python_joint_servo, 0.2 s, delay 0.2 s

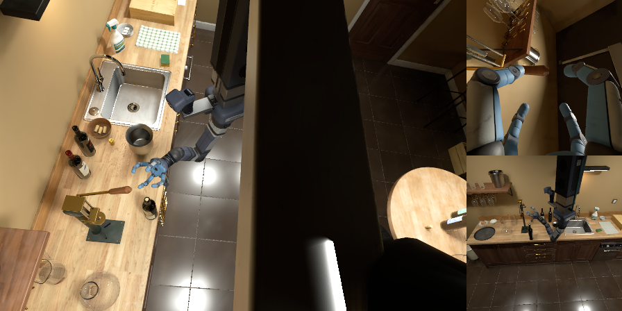R joints -4 14 134 -23 -21 21, 468 152 553, 74 42 53, -48 -23 85, 91, tips 0 -54 147, 53 0 146, 0 53 147, -53 0 146. Torso joints 522. Base. Camera 532 642 1793, -34 -31 -89, -87 47 18
arm.servo_j([-0.065, 0.245, 2.333, -0.408, -0.374, 0.369])
arm.gripper.move(0.091)
arm.move_thumb(0.000, -0.054, 0.147)
arm.move_index(0.053, 0.000, 0.146)
arm.move_middle(0.000, 0.053, 0.147)
arm.move_ring(-0.053, 0.000, 0.146)
torso.move(0.522)
base.move(0.000, 0.000, 0.000)

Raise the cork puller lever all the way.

arm.servo_j([-0.064, 0.244, 2.335, -0.410, -0.375, 0.371])
arm.move_index(0.054, 0.000, 0.146)
arm.move_ring(-0.054, 0.000, 0.146)
base.move(0.055, -0.014, 0.041)
